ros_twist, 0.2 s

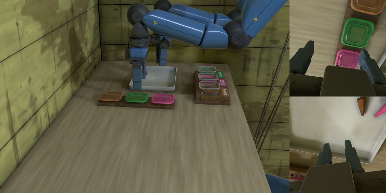R 549 -105 81, 2 1 -100, 41 -91 0, 30. L 600 215 107, 0 0 -100, 0 -100 0, 94. Base. Camera 444 1363 520, 11 -92 -38, -99 -12 -1

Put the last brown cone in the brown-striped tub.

right_twist: {linear: {x: 0.214, y: -0.089, z: -0.046}, angular: {x: -0.07, y: 0.08, z: 0.27}}
right_gripper: {position: 0.030}
left_twist: {linear: {x: 0.000, y: 0.000, z: 0.000}, angular: {x: 0.00, y: 0.00, z: 0.00}}
left_gripper: {position: 0.094}
cmd_vel: {linear: {x: 0.000, y: 0.000}, angular: {z: 0.00}}
